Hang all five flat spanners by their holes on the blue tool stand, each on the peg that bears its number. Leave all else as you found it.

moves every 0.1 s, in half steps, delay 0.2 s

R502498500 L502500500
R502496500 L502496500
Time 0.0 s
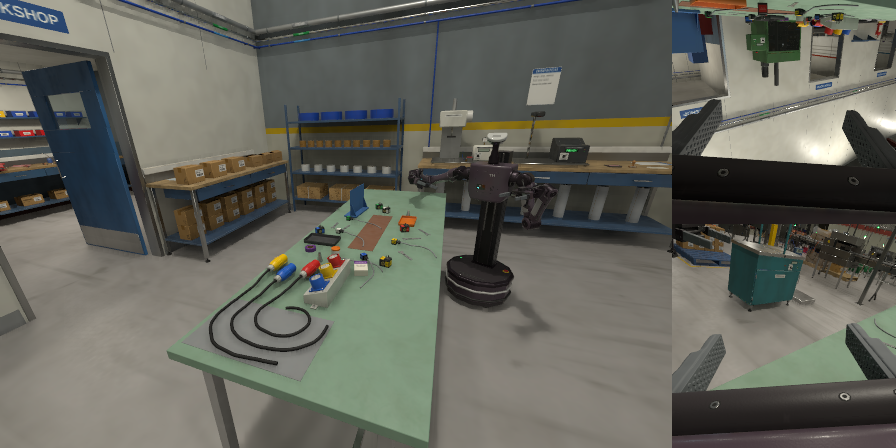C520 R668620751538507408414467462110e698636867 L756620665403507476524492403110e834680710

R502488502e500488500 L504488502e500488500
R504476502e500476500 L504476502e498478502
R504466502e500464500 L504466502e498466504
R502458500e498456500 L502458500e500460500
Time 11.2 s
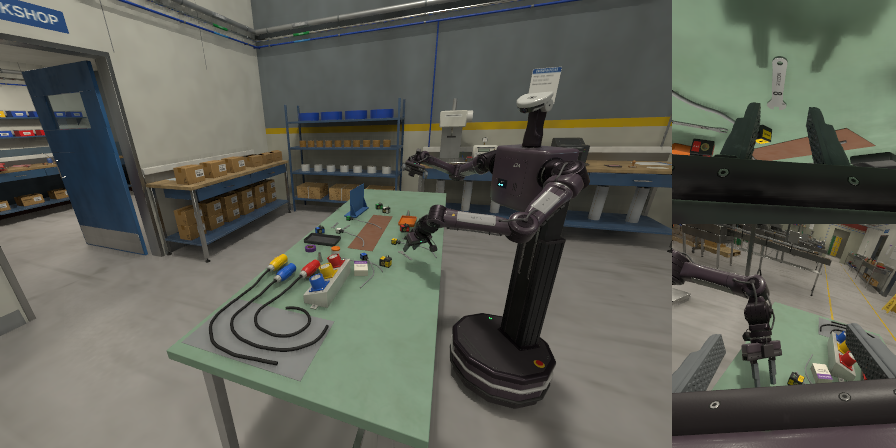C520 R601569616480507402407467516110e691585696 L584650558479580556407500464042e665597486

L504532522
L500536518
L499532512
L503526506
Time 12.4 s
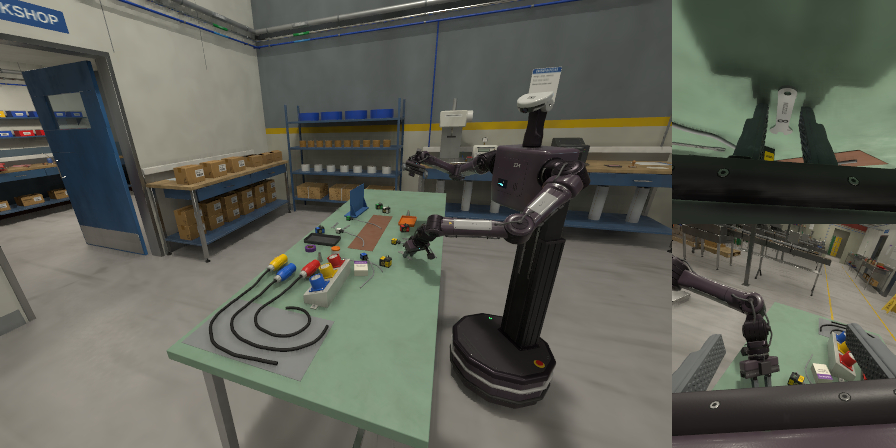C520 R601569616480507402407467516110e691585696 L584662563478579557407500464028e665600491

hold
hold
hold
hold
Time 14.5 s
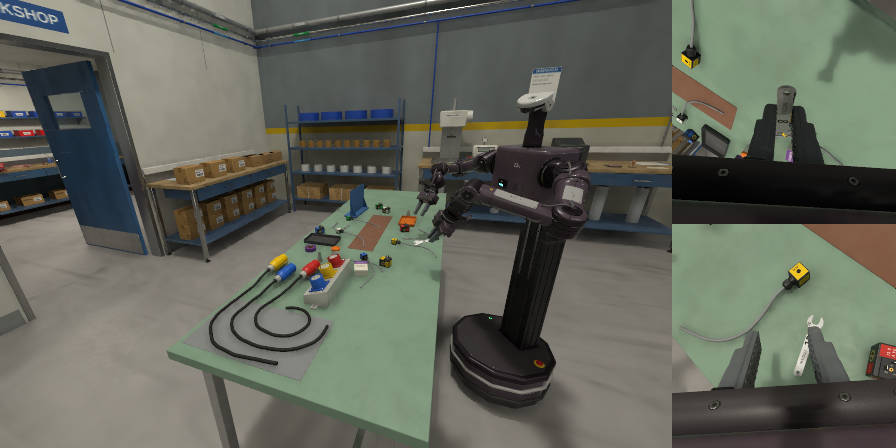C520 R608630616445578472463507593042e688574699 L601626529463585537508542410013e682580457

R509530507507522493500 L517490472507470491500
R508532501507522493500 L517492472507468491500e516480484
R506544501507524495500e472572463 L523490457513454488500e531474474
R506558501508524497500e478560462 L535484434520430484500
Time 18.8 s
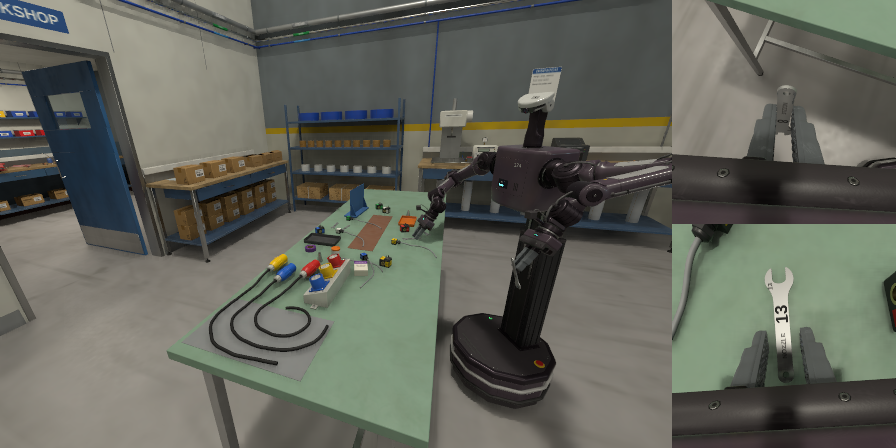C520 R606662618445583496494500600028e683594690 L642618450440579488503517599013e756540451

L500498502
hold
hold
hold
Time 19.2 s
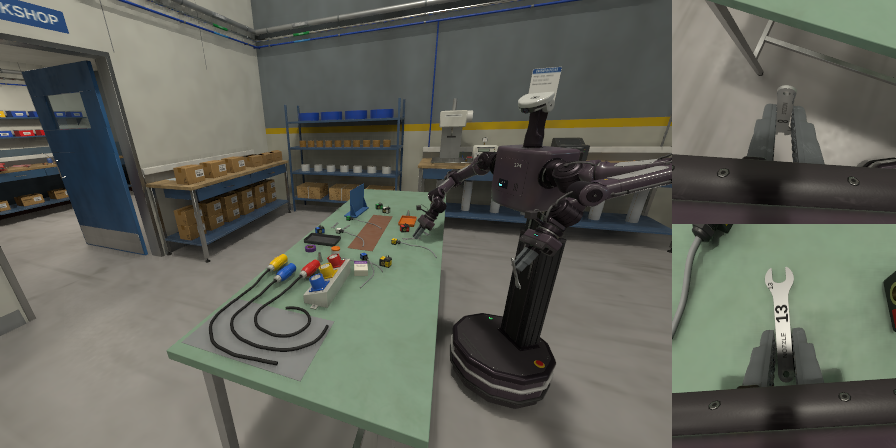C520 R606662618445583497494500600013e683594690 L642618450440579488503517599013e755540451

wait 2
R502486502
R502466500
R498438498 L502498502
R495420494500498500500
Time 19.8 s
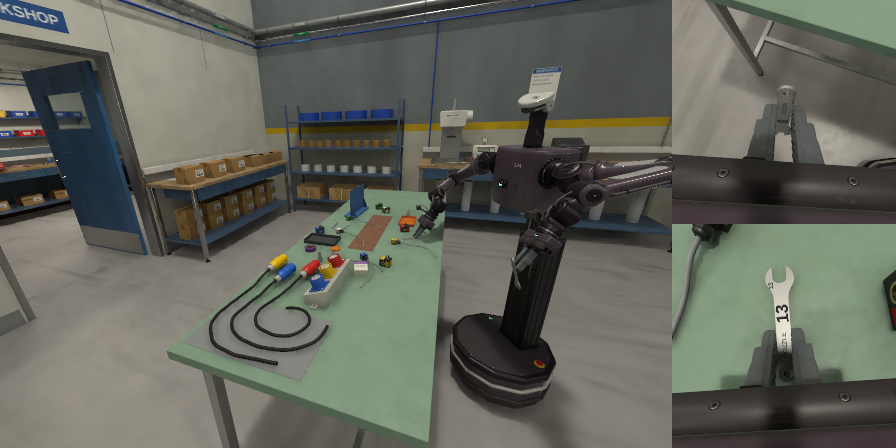C520 R607660618445584496494500600013e682594690 L642618450440579488503517599013e755540451

R488410487500494500500
R479406478500488500500e436506467
R470418467500486500500e419470475
R463438458500488502500e415446480
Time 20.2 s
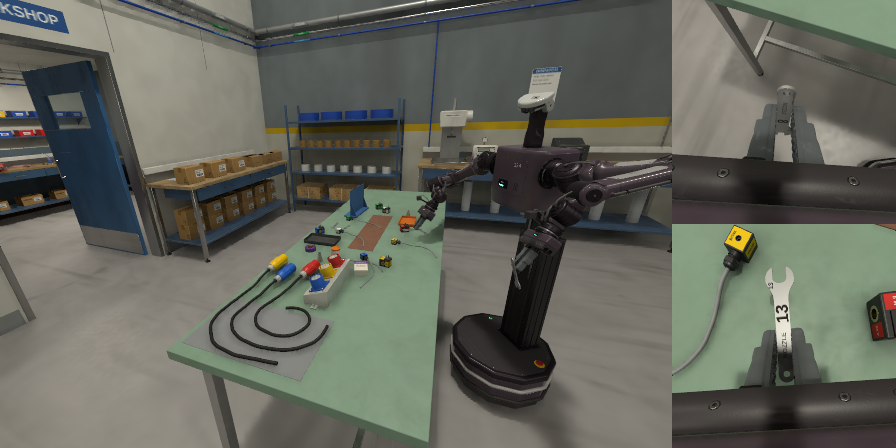C520 R604640615445583493489501599013e673596685 L642618450440579488503517599013e755540451

R459448454500488502500e423444479
R449460445500486502500e430460468
R438474431500484502500e431470458
R442486432498488502500e441474456
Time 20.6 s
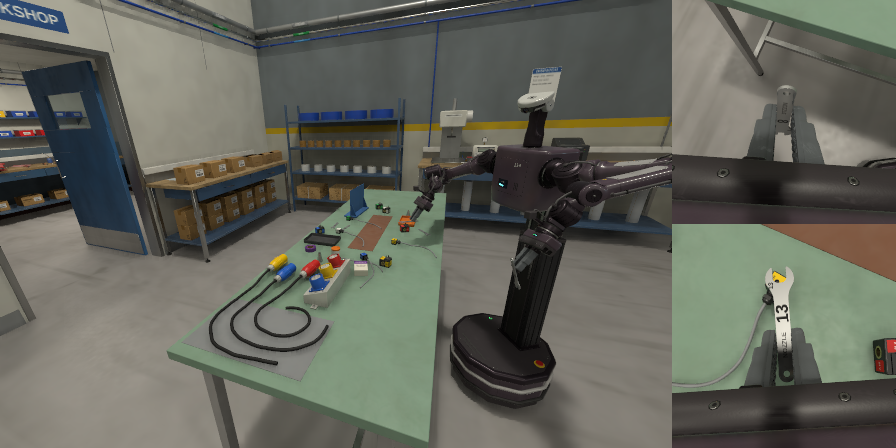C520 R596630606445583489480500598013e656586680 L642618450440579488503517599013e755540451

R458494450498494502500e460480466
R479498474e478486482
R493498493e491494493
Re498500498
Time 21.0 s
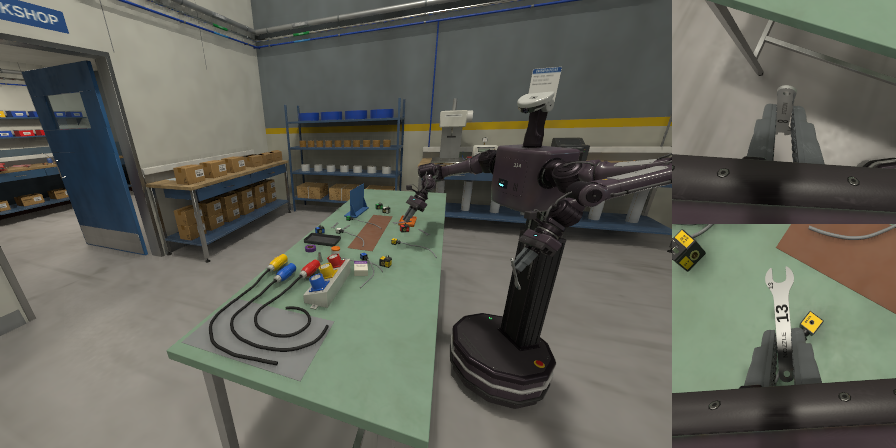C520 R584628593445582485473500596013e647581672 L642618449440579488503517599013e756540451

hold
hold
hold
hold
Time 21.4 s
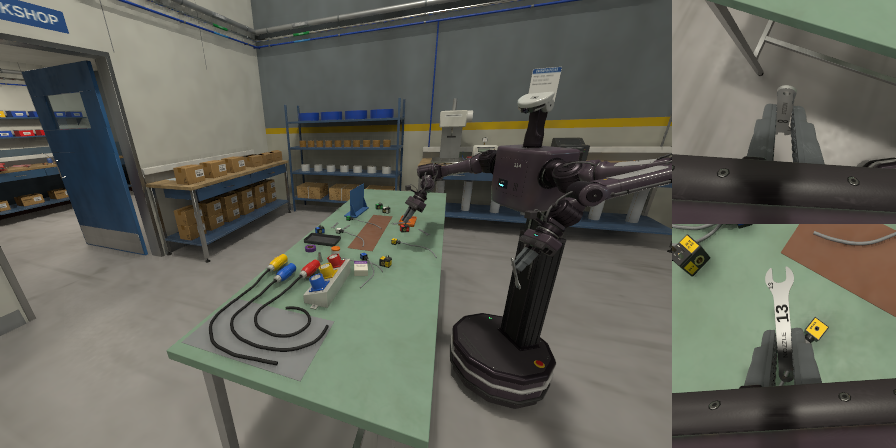C520 R584628593445582485473500596013e646581672 L642618450440579488503517599013e756540451

hold
R500498502
hold
hold
hold
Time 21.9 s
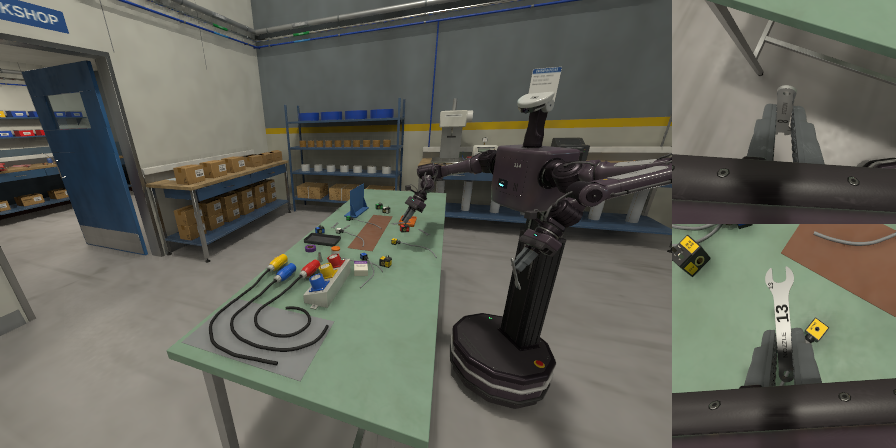C520 R584628593445582485473500596013e646581672 L642618450440579488503517599013e756540451

hold
B500503499
B500506497
B501509496
B501511495
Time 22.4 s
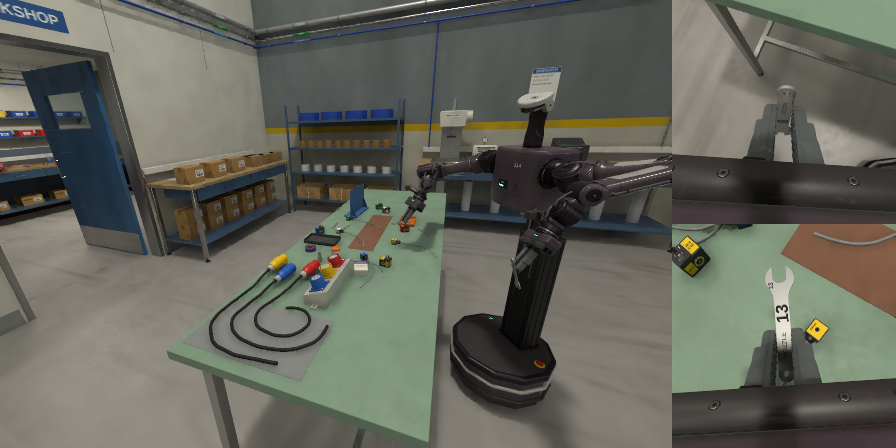C520 R584628592445582485474500596013e647581671 L642617449440579489503517599013e755540450

B502514494
B502517493
B502519492
B502522490
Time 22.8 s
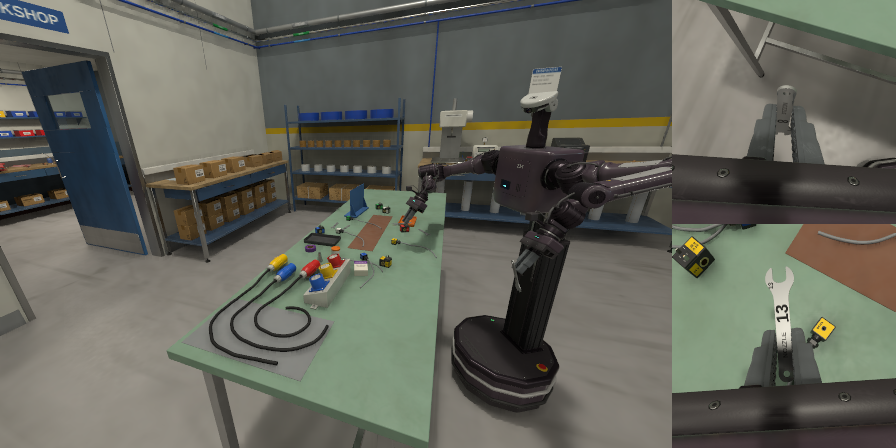C520 R585628588445582486476500597013e649581667 L640618444440579490505517598013e753540443

B502525489
B503527488
B503530487
B503532486
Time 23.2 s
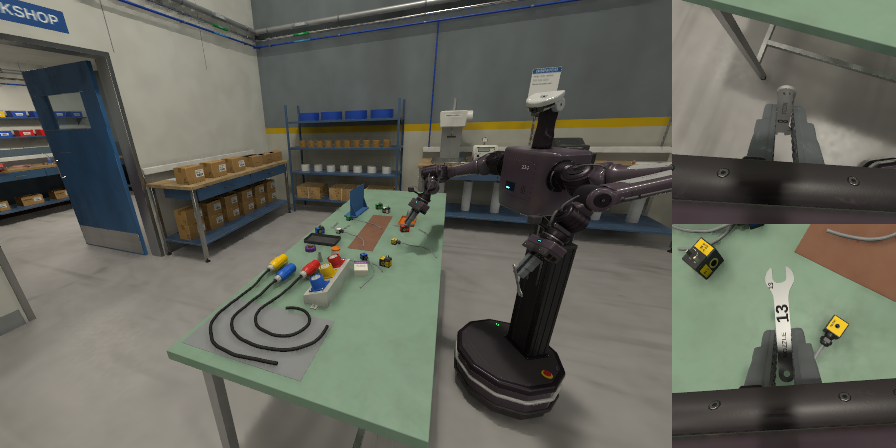C520 R586627583444582488479500598013e653581659 L637618437440579492508517598013e750540432

B503535485
B504537484
B504540483
B505542482
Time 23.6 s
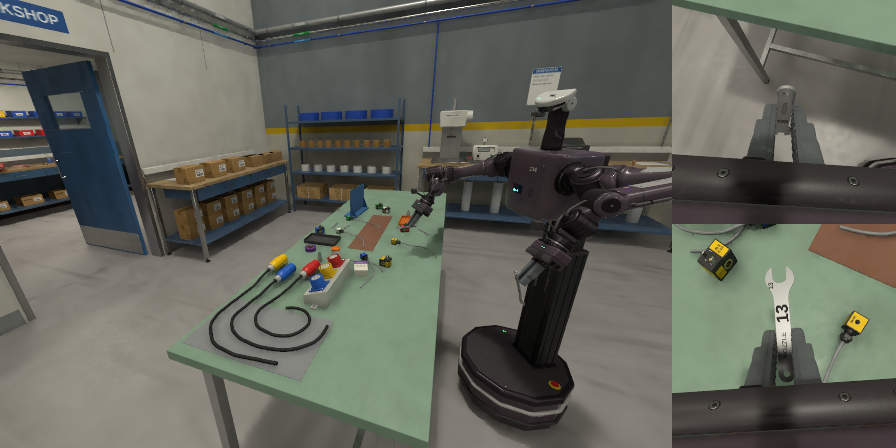C520 R588628574444582490483500599013e658581647 L632618426439579494513517598013e745540416

B505544480
B505545480
B505548479
R504498502 B506550478
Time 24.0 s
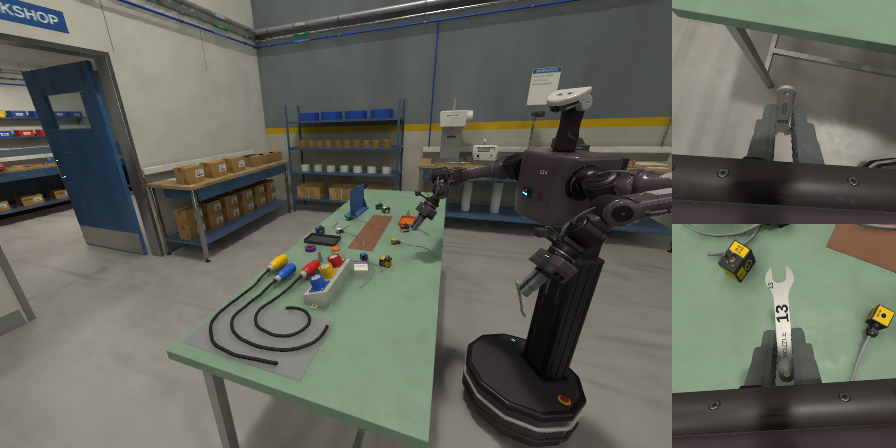C520 R589628563443582494489500599013e664581632 L624618413439579498519517597013e736540396

B506552477
B506553477
B506555476
B506557475
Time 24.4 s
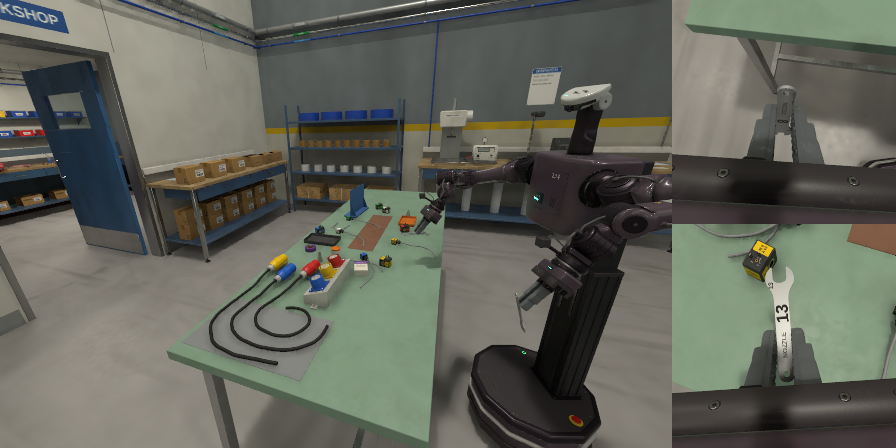C520 R590628550443582497496500600013e669581614 L615618398439579502525517595013e725540374

B506558475
B507560474
B507561473
B507562473
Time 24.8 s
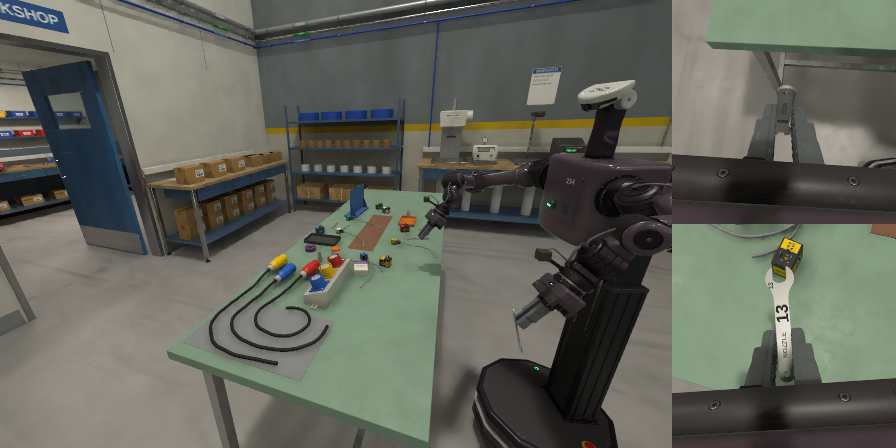C520 R590627536443582502504500600013e674581593 L603618382439579507533517593013e711540349

B507563473
B508564472
B508565471
B508565471
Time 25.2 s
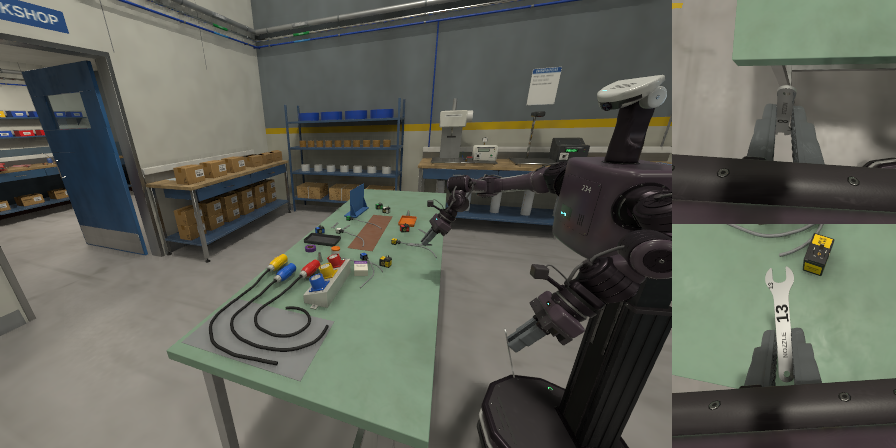C520 R589628520443582507512500599013e677581569 L588618365440579512540517590013e694540323

B507566471
B508567471
B508567471
B508568470
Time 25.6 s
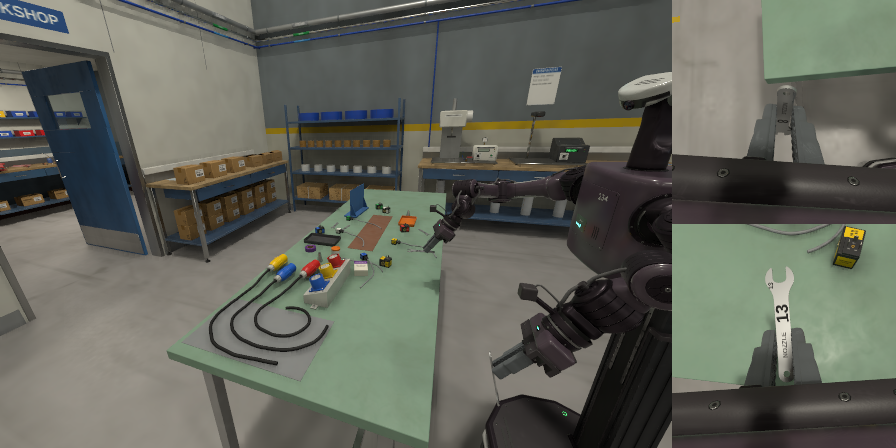C520 R586628503444582512521500598013e678581545 L572618349442579517548517586013e673540298

B508568470
B508568470
B508567471
B508567471
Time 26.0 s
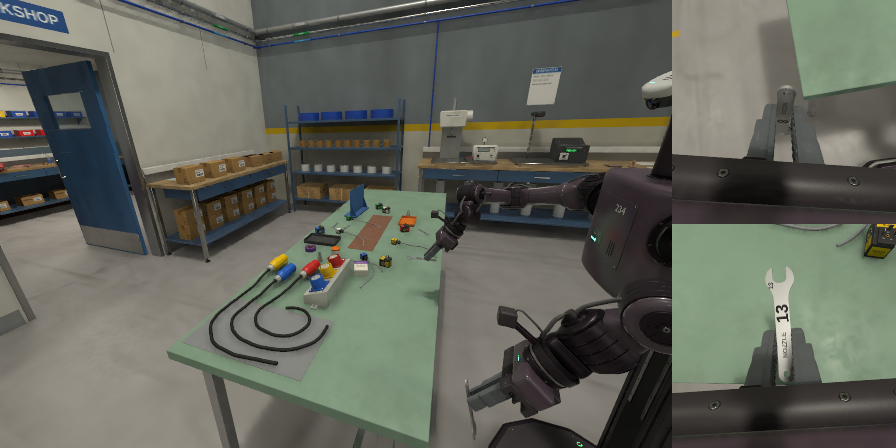C520 R581628486446582517530500595013e677581519 L553618335443579523556517581013e649540274

B508567470
B507566470
B507566471
B508566472
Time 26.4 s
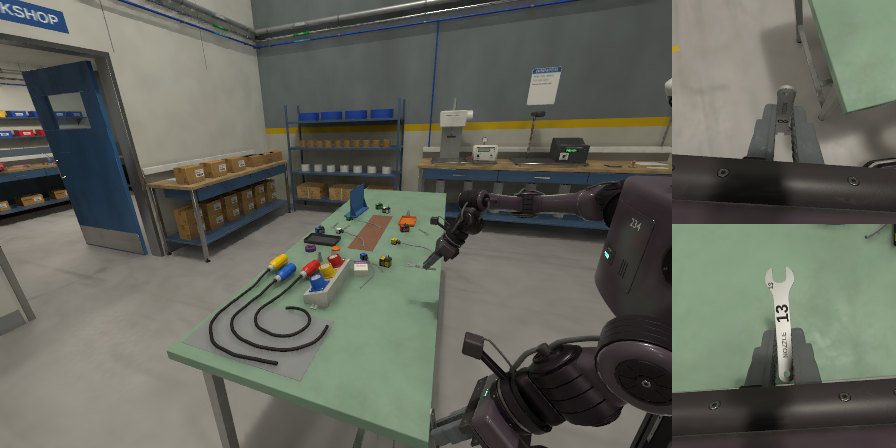C520 R575628469448582522539500592013e674581495 L531618321446579528564517575013e624540253

B508565472
R500500502500498500500 B507565472
B507564472
B507562472
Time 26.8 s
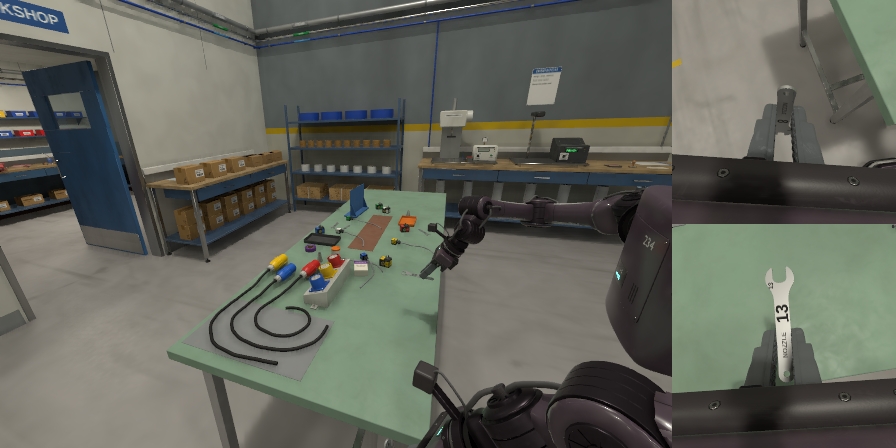C520 R568628456449582526546500589013e669581471 L513618311448579532569517570013e597540235

B507561473
B507560474
B507558475
B507557475
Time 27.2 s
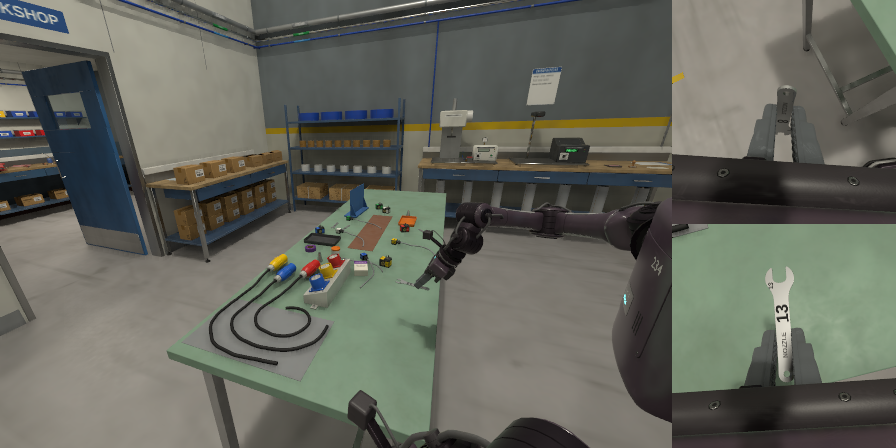C520 R560628442452582530553500585013e662581449 L494618303451579537575517564013e571540220

R504498500 B506555476
B506554476
B506552477
B505550478
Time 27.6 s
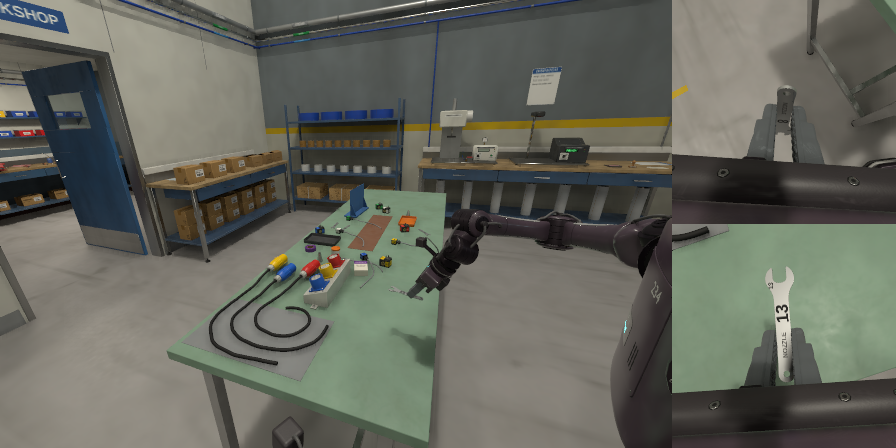C520 R552628430454582533559500581013e654581430 L475618297454579540580517558013e546540208

B505548479
B505546480
B505544481
B504542482
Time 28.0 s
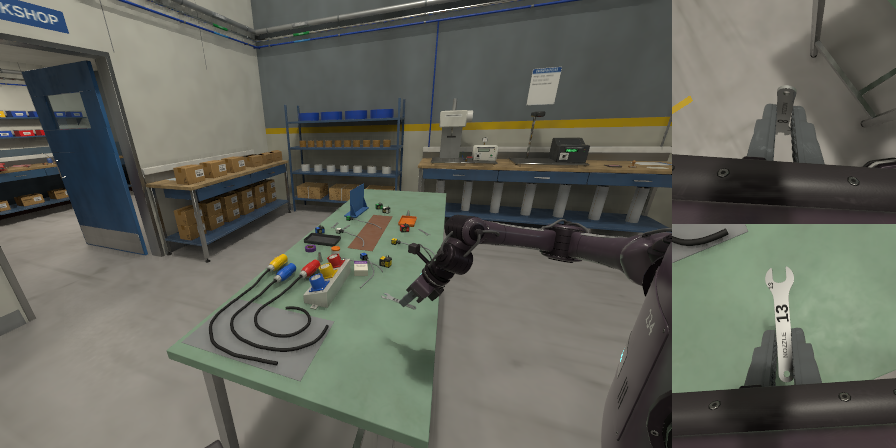C520 R545627421456582536564500577013e646580414 L459618292457579543583517553013e524540199

B504540482
B504538483
B504535485
B503532486
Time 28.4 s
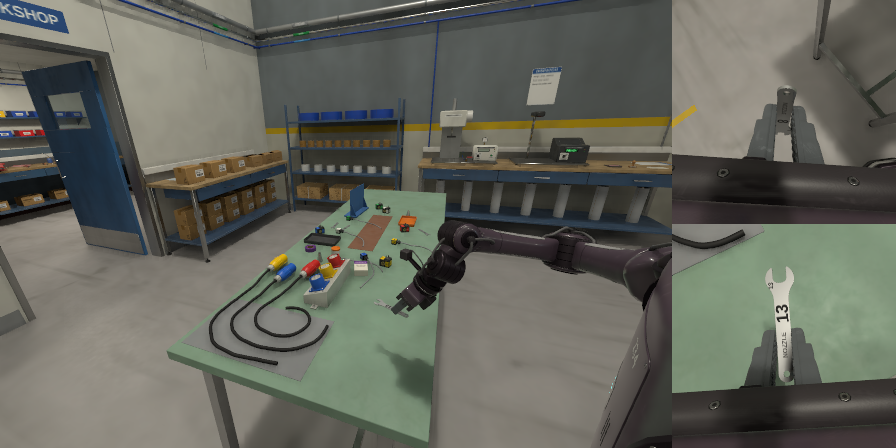C520 R538627413458582539568500573013e639580401 L446618290459579545586517548013e505540193

B503530487
B503528488
B503525489
B502523490
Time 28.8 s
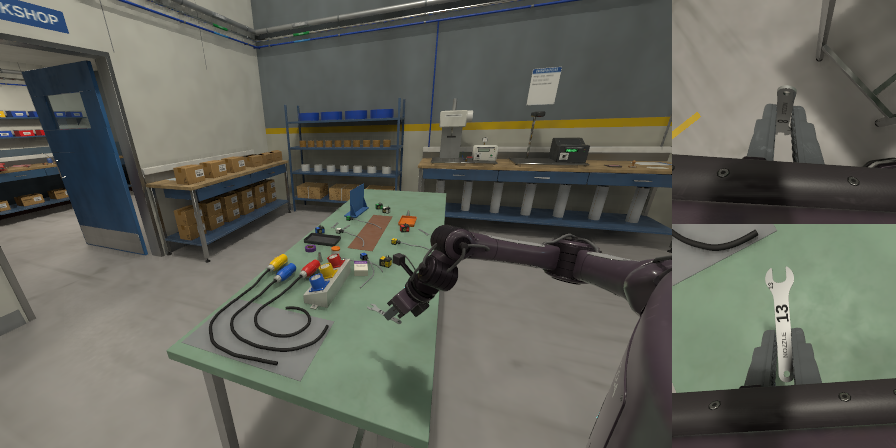C520 R532627408460582540571500570013e633580391 L435618288461579547588517545013e491540189

B502520491
B502517492
B501514494
B501512495
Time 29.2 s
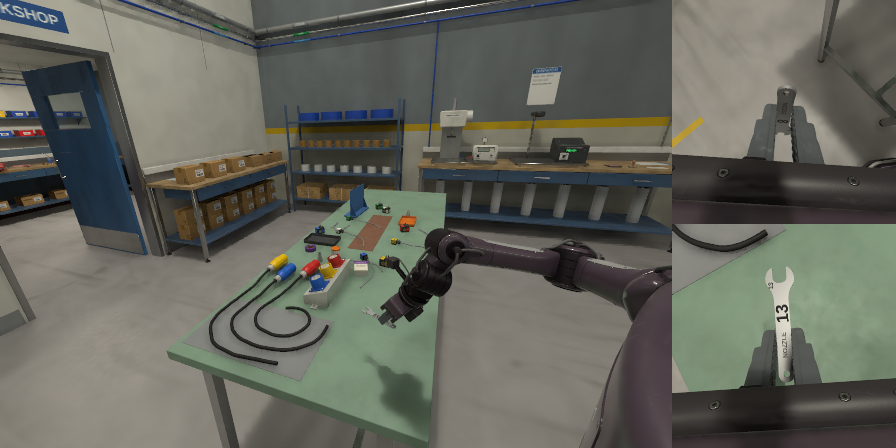C520 R528627404461582542573500568013e629580385 L428618287462579548589517542013e481540187

B501509496
B501506497
B500503499
hold
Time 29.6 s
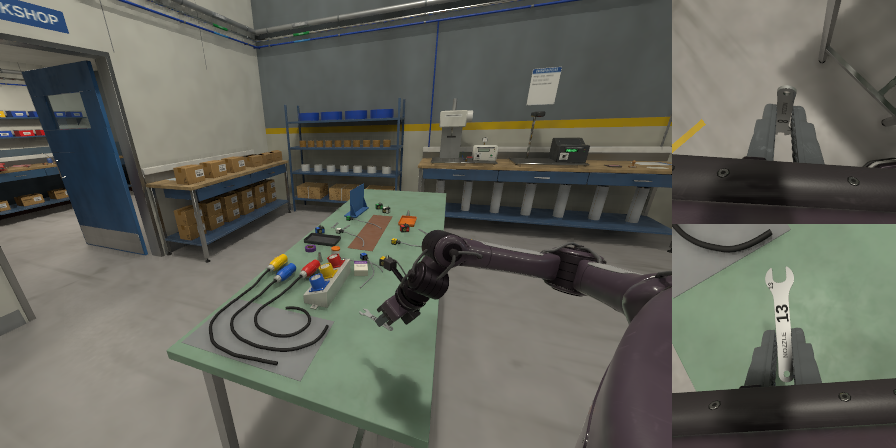C520 R527627403462582542574500567013e627580382 L425618287463579549590517541013e477540186

B501503499
B502506496
B504509494
B505512493
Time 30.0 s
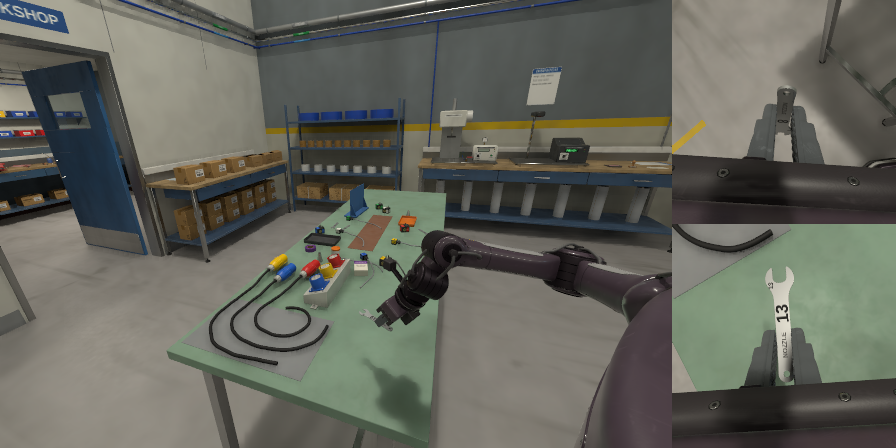C520 R527628403462582542574500567013e626580381 L424617288463579549590517540013e475540186

B506516492
B507519489
B509522487
B510524486
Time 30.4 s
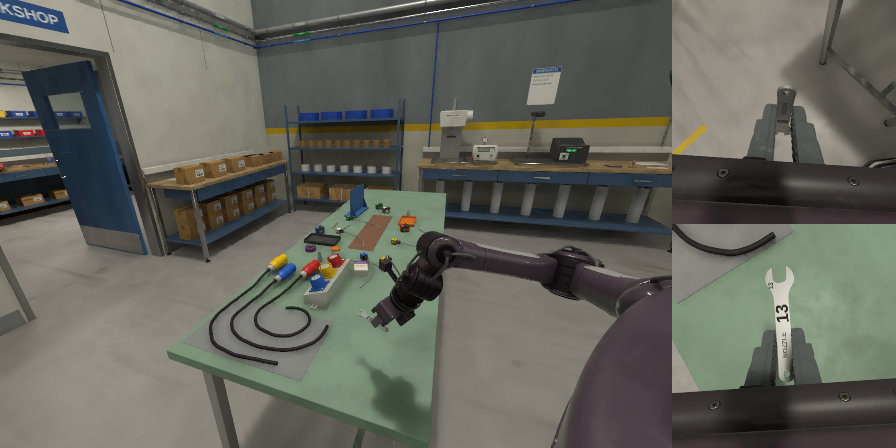C520 R523628402463582543576500565013e622581378 L417618289464579550591517538013e466540187

B511527485
B513530483
B514534481
B515536479
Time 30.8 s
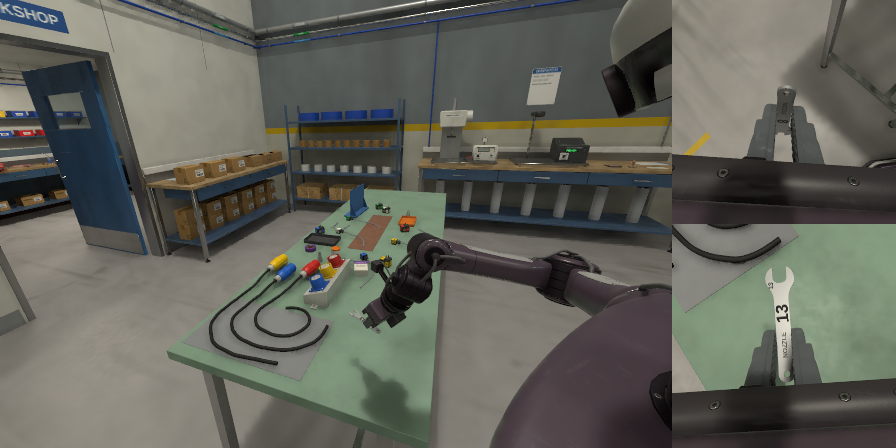C520 R517627401465582545579500561013e615581373 L407618294467579551593517534013e450540189

B516539477
B517541476
B518544475
B519546474
